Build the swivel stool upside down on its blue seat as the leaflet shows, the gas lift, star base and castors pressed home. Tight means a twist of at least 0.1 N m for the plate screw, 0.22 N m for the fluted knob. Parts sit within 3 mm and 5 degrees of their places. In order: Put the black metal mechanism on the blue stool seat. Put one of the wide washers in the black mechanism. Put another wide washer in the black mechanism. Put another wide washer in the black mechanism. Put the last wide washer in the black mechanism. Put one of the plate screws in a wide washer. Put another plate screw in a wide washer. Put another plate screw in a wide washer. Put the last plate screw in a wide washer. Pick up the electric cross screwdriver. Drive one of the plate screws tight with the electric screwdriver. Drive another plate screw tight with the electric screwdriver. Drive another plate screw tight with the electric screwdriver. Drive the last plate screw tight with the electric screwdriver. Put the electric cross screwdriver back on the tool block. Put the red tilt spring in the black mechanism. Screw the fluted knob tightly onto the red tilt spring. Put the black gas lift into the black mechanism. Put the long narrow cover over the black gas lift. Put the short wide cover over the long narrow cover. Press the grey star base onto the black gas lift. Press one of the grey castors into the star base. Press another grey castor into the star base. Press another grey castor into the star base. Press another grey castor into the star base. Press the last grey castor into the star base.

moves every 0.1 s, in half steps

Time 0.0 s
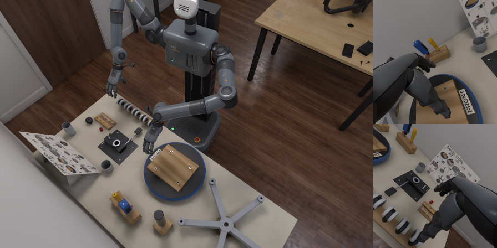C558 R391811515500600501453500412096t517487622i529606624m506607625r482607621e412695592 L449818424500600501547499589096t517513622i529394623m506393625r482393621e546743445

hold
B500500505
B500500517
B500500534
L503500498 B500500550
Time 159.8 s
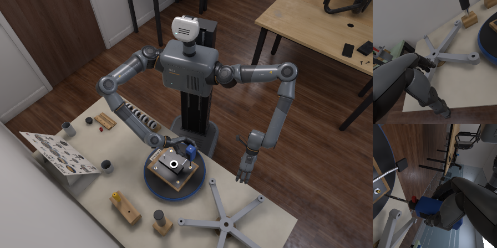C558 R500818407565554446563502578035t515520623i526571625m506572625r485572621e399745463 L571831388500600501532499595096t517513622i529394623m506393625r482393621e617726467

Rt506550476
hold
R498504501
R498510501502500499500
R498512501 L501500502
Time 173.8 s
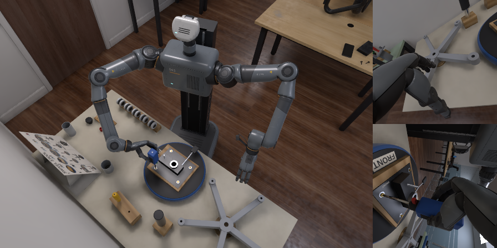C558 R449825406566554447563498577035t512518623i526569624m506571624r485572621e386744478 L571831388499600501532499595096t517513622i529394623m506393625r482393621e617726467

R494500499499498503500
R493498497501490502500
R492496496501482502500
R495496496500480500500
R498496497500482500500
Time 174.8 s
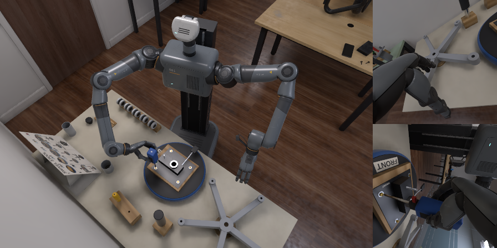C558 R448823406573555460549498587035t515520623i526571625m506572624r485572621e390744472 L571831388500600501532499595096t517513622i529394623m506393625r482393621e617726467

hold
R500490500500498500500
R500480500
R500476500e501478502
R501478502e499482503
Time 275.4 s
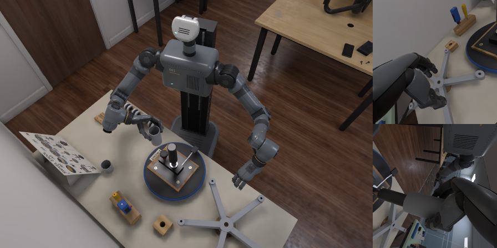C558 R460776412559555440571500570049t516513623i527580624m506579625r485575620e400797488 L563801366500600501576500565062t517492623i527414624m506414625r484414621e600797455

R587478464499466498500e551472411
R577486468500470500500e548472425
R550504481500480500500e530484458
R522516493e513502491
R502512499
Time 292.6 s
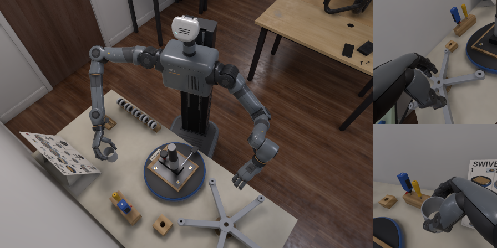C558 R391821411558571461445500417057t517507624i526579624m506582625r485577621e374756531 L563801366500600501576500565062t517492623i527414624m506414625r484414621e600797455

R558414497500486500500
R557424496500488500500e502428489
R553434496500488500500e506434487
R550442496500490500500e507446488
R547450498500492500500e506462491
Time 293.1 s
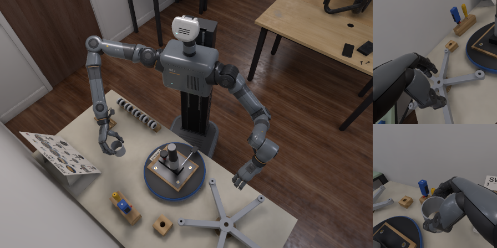C558 R405804410562571467453500412057t517507624i526579624m506582625r485577621e375737528 L563801366500600501576500565062t517492623i527414624m506414625r484414621e600797455

R542458498502492499500e504470492
R542462498502492499500e505470489
R545462496500492500500e507466486
R548462497500492500500e507464486
R548464497500492500500
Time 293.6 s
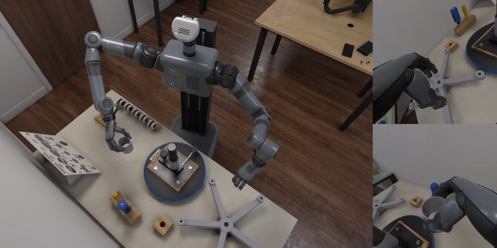C558 R419792409565571472460500409057t517507624i526579624m506582625r485577621e377728525 L563801366500600501576500565062t517492623i527414624m506414625r484414621e600797454

R555462497500492500500
R572458496500490500500
R588454495500488500500
R595456495500486500500
R599460494498486501500
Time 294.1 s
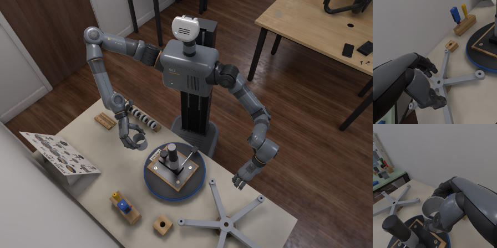C558 R441781407567571479470500405057t517507624i526579624m506582625r485577621e381715517 L563801366500600501576500565062t517492623i527414624m506414625r484414621e600797454

R599464494498486501500
R598468495500488500500
R600474496500488500500e522476450
R602480495499488498500e517494446
R597498498500488500500e512508439
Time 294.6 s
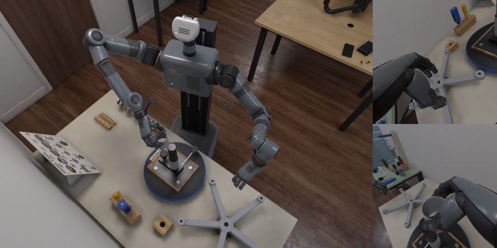C558 R469774405569571487481500402057t517507624i526579624m506582625r485577621e388707503 L563801366500600501576500565062t517492623i527414624m506414625r484414621e600797454

R582506496500490500500e506520441
R547516498499494498500
R516520499
R500512500
hold
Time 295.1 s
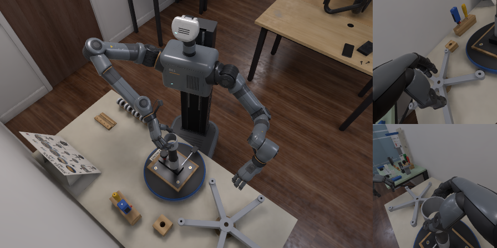C558 R477778405570571489485500401057t517507624i526579624m506582625r485577621e388712493 L563801366500600501576500565062t517492623i527414624m506414625r484414621e600797455

hold
Rt502514500i500493500m500496499r500497499
hold
hold
R500504500501500502500
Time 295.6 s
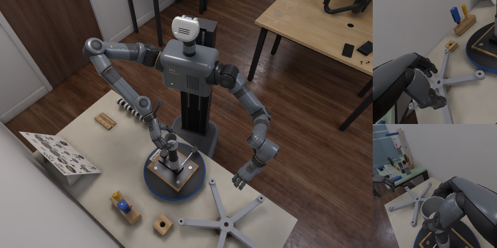C558 R477778405570571489485500401057t518507624i526579625m506582624r485576621e387713493 L563801366500600501576500565062t517492623i527414624m506414625r484414621e600797455

R502508499501500504500
R503508498500500507500
R502508496500500507500e509494492
R501508497502500506500t500514499m500496499r500499500e503502493
Re501500497
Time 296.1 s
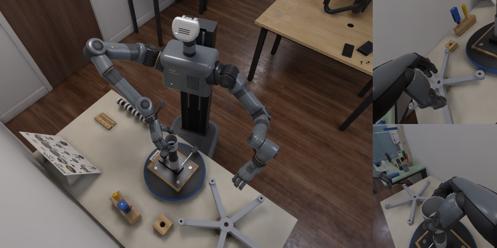C558 R478780404566575490485500401057t518508624i527579625m506582624r485577621e389712491 L563801366500600501576500565062t517492623i527414624m506414625r484414621e600797454

hold
R498498501
hold
R500504500499500498500
R498512501498500497500
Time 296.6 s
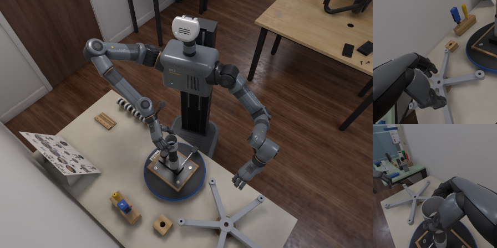C558 R478781404566574490485500401057t518508624i527579625m506582624r485577621e389712491 L563801366500600501576500565062t517492623i527414624m506414625r484414621e600797454

R498522501498500497500
R498532501
R498548501499500498500
R500562500t499513499r500498500
R500570500e490560478
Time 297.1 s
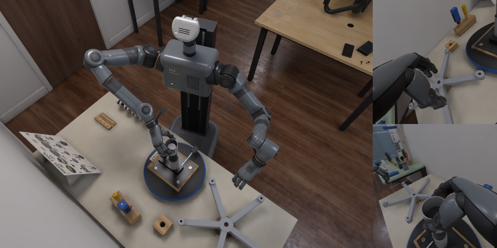C558 R478794404567573489485499401057t517508624i526579625m506582624r485577621e384725487 L563801366500600501576500565062t517492623i527414624m506414625r484414621e600797454

R500572500e493562478
R500568500e488574489
R500560500e489570495
R498546501e497548495
R500530500e498528497
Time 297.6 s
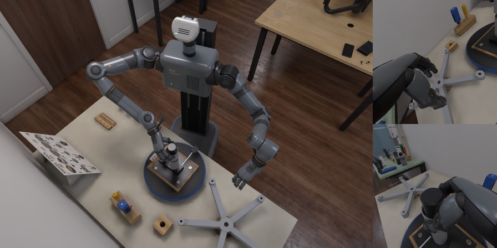C558 R477810404567573489485499401057t516508623i526579625m506582624r485577621e382741484 L563800366500600501576500565062t517492623i527414624m506414625r484414621e600797454

R501516502e501514497
Rt502514500i500493499e501500497
hold
R498500501
hold
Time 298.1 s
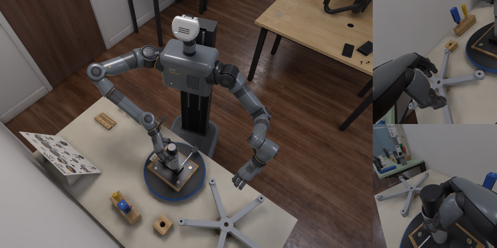C558 R477811405567573489485499401057t517508624i526579625m506582624r485577621e382743483 L563801366500600501576500565062t517492623i527414624m506414625r484414621e600796455

hold
R501508497
R501516497
R500520500
R500522500
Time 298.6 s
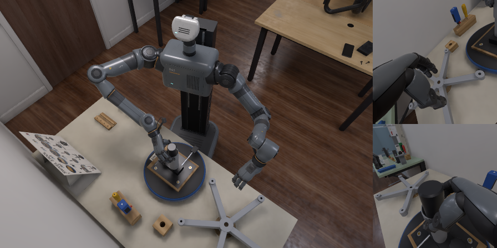C558 R478815404567573489486499401057t517508624i526579625m506582624r485577621e383746483 L563801366500600501576500565062t517492623i527414624m506414625r484414621e600796455

R500538500
R500556500
R498568501e502570506
R498572501e506572506
R500568500e507566507
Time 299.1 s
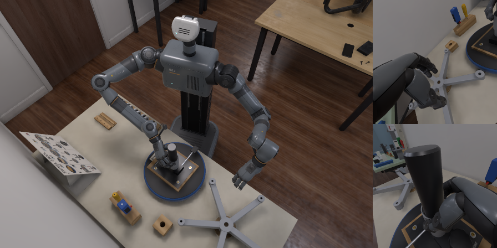C558 R477830405567573490486499401057t517508624i526579625m506582624r485577621e383760483 L563801366500600501576500565062t517492623i527414624m506414625r484414621e600797455

R500562500
R501546502
R500528500
R500512500
hold
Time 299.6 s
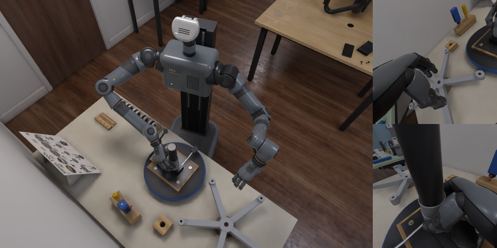C558 R478840405567573489486499401057t518508624i526579625m506582624r485577621e385771485 L563801366500600501576500565062t517492623i527414624m506414625r484414621e600797454

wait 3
Rt500507500i500496500m500498500r500499500
R500500500t501500500i500499500m500499500r500499500
Rt500499500i500501500m500501500r500501500
Rt500499500i500502500m500502500r500502500
Rt500499500i500503500m500503500r500503500
Rt500498500i500503500m500503500r500504500
Rt499492500i501511500m500509500r499513500
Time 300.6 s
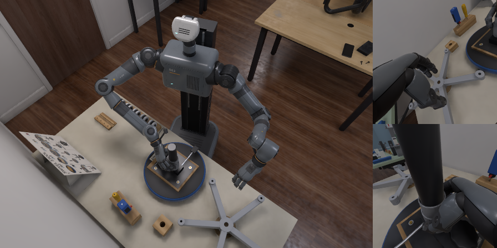C558 R478840405567573489486499401064t518504624i527583625m506586624r484581621e385771485 L563801366500600501576500565062t517492623i527414624m506414625r484414621e600797454

Rt499493500i501511500r499514500
Rt499497500
Rt500501500
Rr500501500
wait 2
Lt500501500i500499500
Lt500505500i501494501m500497500r501506499
Lt500512501i501488501m500490501r502526490
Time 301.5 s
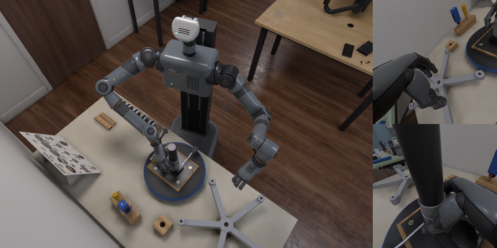C558 R478840405567573489486499401077t517500624i528593625m506593624r483594621e385771485 L563801366500600501576500565064t516494623i527412625m506413625r484415621e600797454

Lt500517499i502483499m500483500r503543467
Lt501515498i501489499m500483500r502537452
Li501493498m500489499r501518458
hold
hold
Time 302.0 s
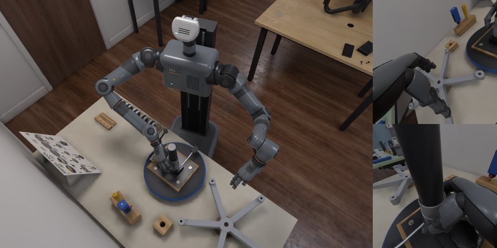C558 R478840405567573489486499401077t517500624i528593625m506593624r483594621e385771485 L563801366500600501576500565096t517512622i529396624m506394625r487460571e600797454

hold
R488488503 L498498489500494500500
R474472505 L493500476500488500500
R463458505 L488526457500480500500
R451450509501500502500 L486556442500472500500
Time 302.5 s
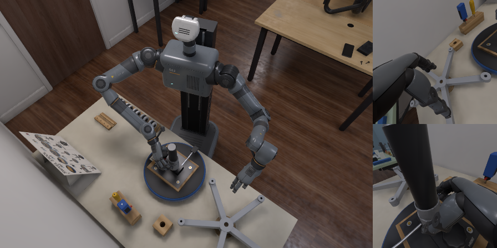C558 R473835406567573489485499401077t517500624i528593625m506593624r483594621e382766488 L562803361500600501570499572096t517513622i529398625m506393624r487460567e598797452

R437458518499496510500 L486574435500468500500
R426466530497492517500 L486580435498466501500
R417476541497490524500e476420554 L484584436497464499500
R409482548496488529500e484416556 L484582436497464499500
R407484548496488529500 L483582435497466499500
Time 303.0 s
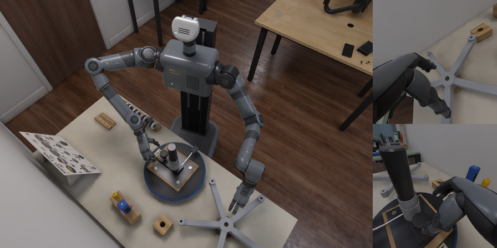C558 R451826415554584491493494400077t517500624i528593625m506593624r483594621e375745502 L558824343499600501543499590096t517513622i529398625m506393624r487460567e589801447

R405486549496488529500 L485584433499466498500
R405488549497488528500 L486582435499464498500
R405492549499490527500 L483582439497464499500
R406500550501490526500 L483586446497466499500
R411504547501490523500 L488582457497470499500
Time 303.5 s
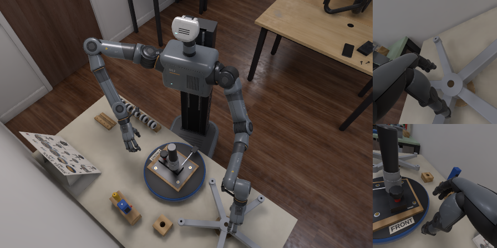C558 R427824427533594493503491400077t517500624i528593625m506593624r483594621e376731522 L554844327499600501515499599096t517513622i529398625m506393624r487460567e573803437

R436504533502492518500 L496554476497482499500
R459510525503494512500e505488511 L500526493499492498500
R468512521503496512500e501496509 L502514499
R468512521505498511500e502502513 L500514500499498498500
R469510518504498509500e502502518 L498512501
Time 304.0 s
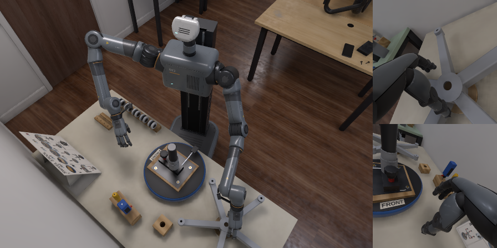C558 R413825436520598496510493401077t517500624i528593625m506593624r483594621e377728529 L553855323499600501503499600096t517513622i529398625m506393624r487460567e567802435

R471508517501496509500 L498510501
R457512529503494515500 L500508500
R436520545504492524500 L500504500
R437520546504492524500
R454518535504494517500
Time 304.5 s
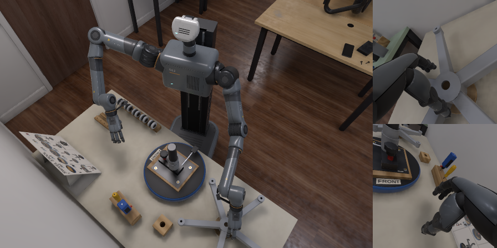C558 R398830446504600499517498401077t517500624i528593625m506593624r483594621e379730539 L553857323500600501502499600096t517513622i529398625m506393624r487460567e567803435

R474510519504496509500
hold
hold
R501500497 L501500502
hold
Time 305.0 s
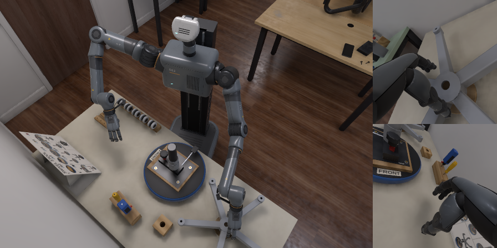C558 R395831448499600501519501402077t517500624i528593625m506593624r483594621e380731541 L553857323499600501502499600096t517513622i529398625m506393624r487460567e567803435

hold
R498500501 L499506498498498501500
L498518501
L498530501
L498540501
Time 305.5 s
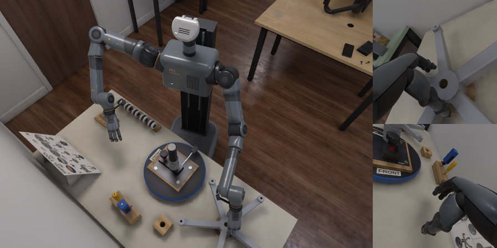C558 R395831449499600501519501402077t517500624i528593625m506593624r483594621e380731541 L552860323499600500501500600096t517513622i529398625m506393624r487460567e566803436

L498538501
L498528501i501495498
L498518501
L497508499i501495498
Li501494498
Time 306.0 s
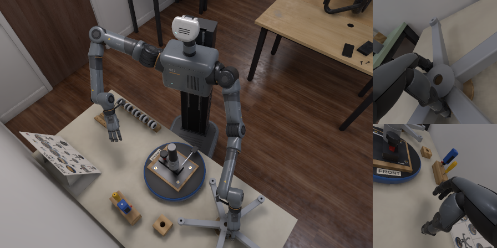C558 R395831448499600501519501402077t517500624i528593625m506593624r483594621e380731541 L553867323499600500501500600096t517513622i529397624m506393624r487460567e564803435

hold
hold
hold
Lt500497501i500504501m500504500
Lt500495501i499507502m500505500
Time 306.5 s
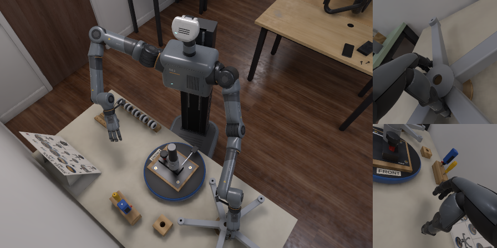C558 R395831449500600501519501402077t517500624i528593625m506593624r483594621e380731541 L552868323499600500501500600096t517512622i529394623m506395624r487460567e564803435

Lm500505500
R502500499 L501500502t499497501i499509501m500505500
L501500502t499493501m500505500
Li499507500m500505500
Lt500495500i499506500m500505500
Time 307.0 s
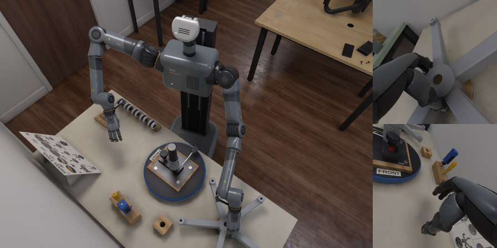C558 R395831448500600501519501402077t517500624i528593625m506593624r483594621e380731541 L552868323499600500501500600082t517502624i528404624m506403624r487460567e564803435

Lt500497499i499506500m500505500
Lt500497499i499507500m500505500
Lt500496500i499507500m500505500
Lt500494500i499507500m500500501
Lt500494500i499507500m500499500
Lt500499500i499507501
R499500503 L498500501i499507501
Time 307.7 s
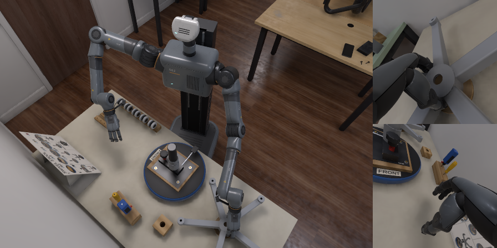C558 R395831448500600501519501402077t517500624i528593625m506593624r483594621e380731541 L553868323499600500501500600071t517497623i527413624m506405625r487460567e564803435

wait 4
Li500504500
hold
hold
hold
Lt501486501i500506500m500506500r500500499
Lt502465497i499516499m500517499r500500497
Lt504447487i498526495m500526496
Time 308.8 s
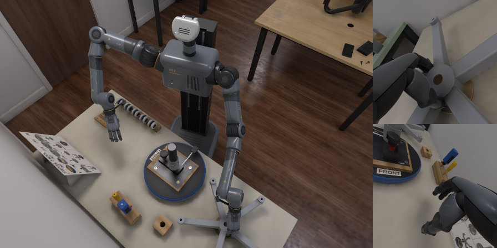C558 R395831449499600501519501402077t517500624i528593625m506593624r483594621e380731541 L553868323499600500501500600066t517495624i527417625m506407625r487460565e564803435

Lt505445485i498527495m500528495r500500497
Lt505445483i498528494m500529494r500500497
Lr500500497
Lm500530494r500500497
Lr500500497
hold
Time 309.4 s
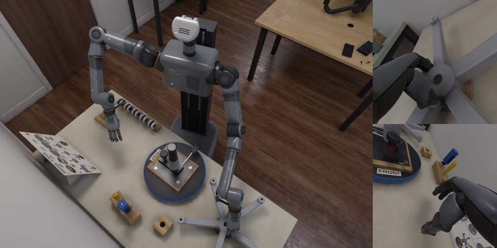C558 R395831449499600501519501402077t517500624i528593625m506593624r483594621e380731541 L552868323499600500501500600065t516494624i527418625m506407624r487460561e564803435

Lr500499497
L499498498e517490496
Le533482492
L499498498r500499499e538480492
Le534478490
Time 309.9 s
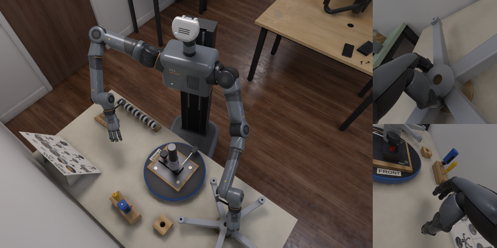C558 R395831449499600501519501402077t517500624i528593625m506593624r483594621e380731541 L552868323499600500501500600065t515494623i527418625m506407624r487459557e570800434

Le531474489
Le530470487
L499496498e526468485
Le522468486
Lt508445483r500499500e519466485
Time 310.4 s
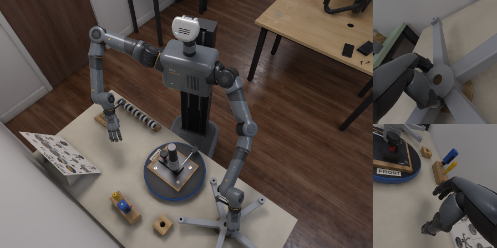C558 R395831449499600501519501402077t517500624i528593625m506593624r483594621e380731541 L552868323499600500501500600065t515494623i527418625m506407624r487458557e577793431

Le516466484
L499496498500500500500e512468485
Le506480491
hold
hold
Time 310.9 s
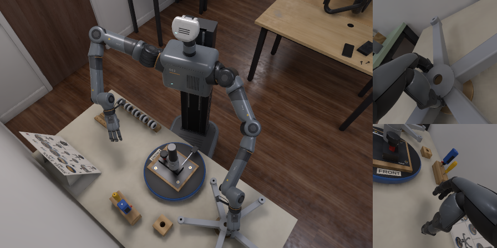C558 R395831449499600501519501402077t517500624i528593625m506593624r483594621e380731541 L552868323499600500501500600065t516494623i527418625m506407624r486457557e580787428

L499480498
L499460498
L498432497
R499498503 L498410501498502501500
L501398516498514501500
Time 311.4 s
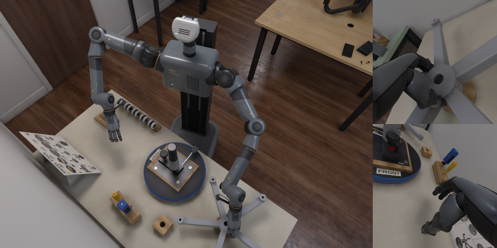C558 R395831448499600501519501402077t517500624i528593625m506593624r483594621e380731541 L552858323499600500502500600065t517494624i527418625m506407624r486457557e586782428

L503390529498526501500
L503390541501534502500e570424523
L499392546501538502500e562422524
L489398553501540502500e551426526
L480400557501540502500e543432529
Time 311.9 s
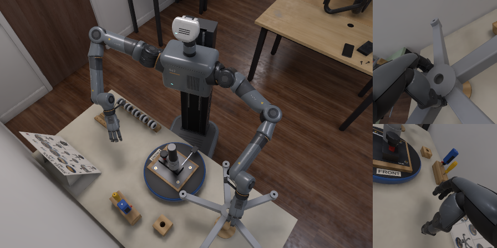C558 R395831448499600501519501402077t517500624i528593625m506593624r483594621e380730541 L553835332500600500529500596064t518494624i527418625m506407624r486457557e603764435

L472402559501538502500e535432527
R498498504 L469406562501538502500e527436523
L466408561501540502500e522442526
L463410563501540502500e515444523
R499500503 L457414565501538502500e512448521
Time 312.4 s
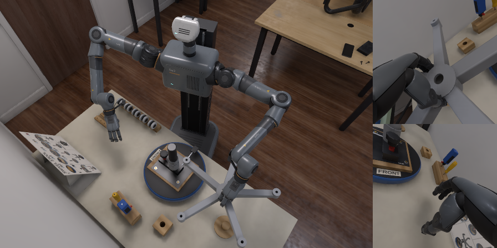C558 R395831448499600501519501402077t517500624i528593625m506593624r483594621e380731541 L544810351500600500565500576064t518494624i527418625m506407624r486457557e610748442

L451420564501538502500t505446483e507464514
Re500498500 L443424562503538501500e502474506
L438432563503538501500e497482499
L431436563501538502500e492490491
L426440561501538502500e490496485
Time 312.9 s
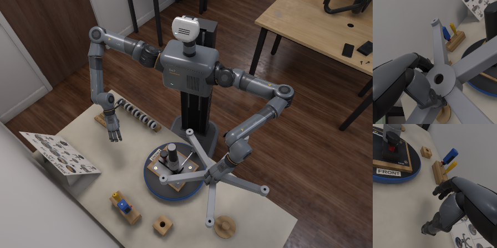C558 R395831448499600501519501402077t517500624i528593625m506593624r483594621e380731541 L529793368500600501587500549064t517494624i527418625m506407624r486457557e611741444

L422448559501538502500
L418454557501538502500
L415458556501538502500
L415460556501538502500
L413464558503538501500
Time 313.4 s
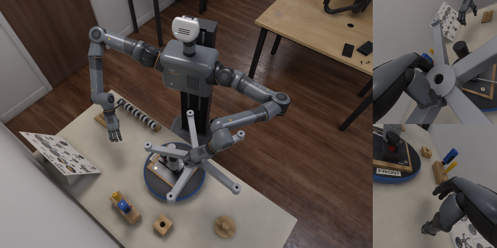C558 R395831448499600501519501402077t517500624i528593625m506593624r483594621e380731541 L507783384500600500599500514064t517494624i527418625m506407624r486457557e604746435

L413466558503538501500
L412472556501538502500e440520446
L411480554501538502500e437516448
L413490550503536501500e428518449
L421500543502532499500e431516457
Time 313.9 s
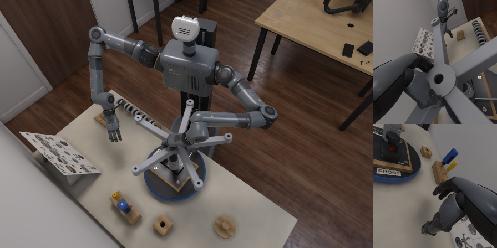C558 R395831448499600501519501402077t517500624i528593625m506593624r483594621e380731541 L485778397500600501598500481064t517494624i527418625m506407624r486457557e587752420

L449510529500520500500
L480514513501508502500
R504498502 L501508504t505446483
hold
hold
